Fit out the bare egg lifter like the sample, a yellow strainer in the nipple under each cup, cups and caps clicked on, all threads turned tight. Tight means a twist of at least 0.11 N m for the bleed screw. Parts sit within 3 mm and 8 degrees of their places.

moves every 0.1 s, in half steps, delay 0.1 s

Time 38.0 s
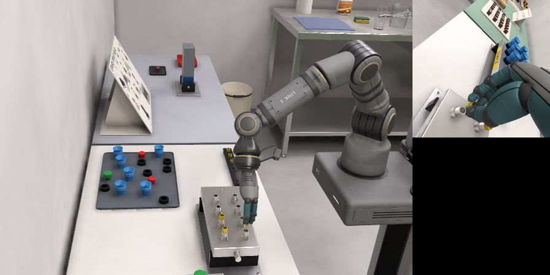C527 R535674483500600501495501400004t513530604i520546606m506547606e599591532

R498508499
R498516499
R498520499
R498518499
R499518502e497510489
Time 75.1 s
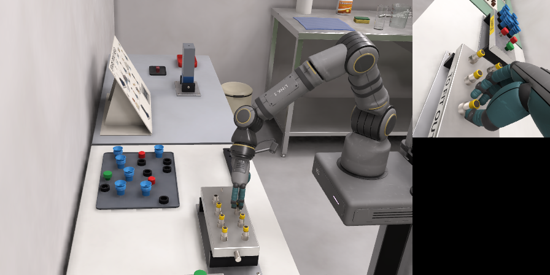C527 R532680508500600500474500404017t513525604i520554605m505555605e599587539

R499466502m500499500
R500468500
R499478502m500500501
hold
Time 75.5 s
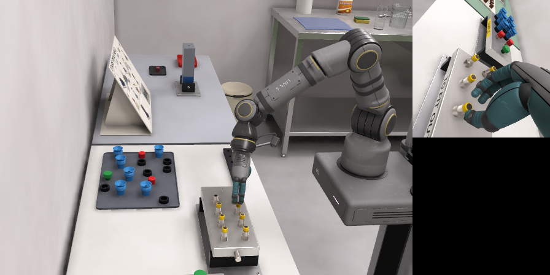C527 R532676508500600500474500404019t513524604i520555605m505556605e601585540

R499494502
hold
Rt500499501
hold
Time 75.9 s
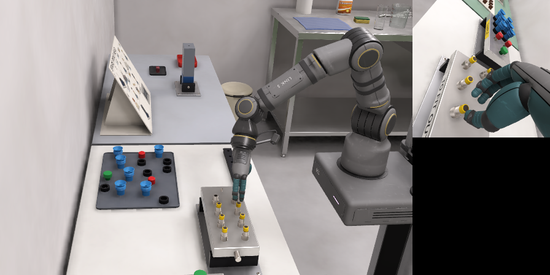C527 R532674508500600500474500404019t513524604i520555605m506556606e602585541

Rt504501501i500504501m500501500
Rt523511498i502519501m500510503
Rt539528487i503543493m500538502
Rt539542473i502552483m499554494
Rt519549463i500542479m498559478
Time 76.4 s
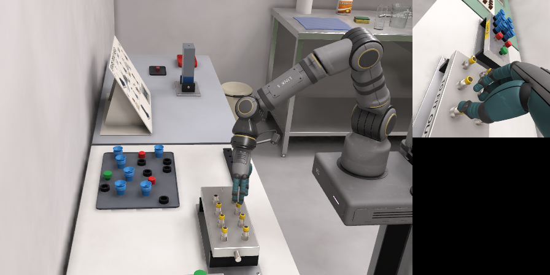C527 R532674508500600500474500404027t534532603i522574606m506568609e602585541

Rt499542467i499523485
Rt488527479
Rt491512491i499500501m499505495
Rt495496504i495481514m499483512
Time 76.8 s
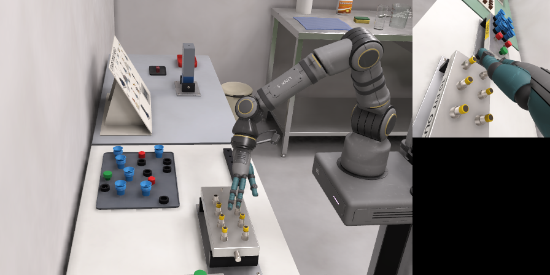C527 R532674508500600500474500404025t553584564i522616586m504626589e602585541

Rt495482511i492454522m499443516
Rt487469511i493435516m501417491
Rt477462503i498443506m502431466
Rt476467496i500467498m503464459
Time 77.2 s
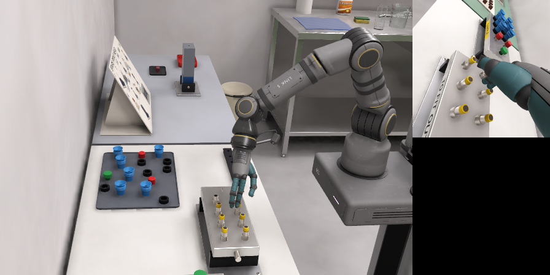C527 R532674508500600500474500404000t543572573i514577607m503572604e602585541

Rt484478495i501487497
Rt491489497i500496499
Rt496495498i500497500
R497504501496500499500t497497499i500496499
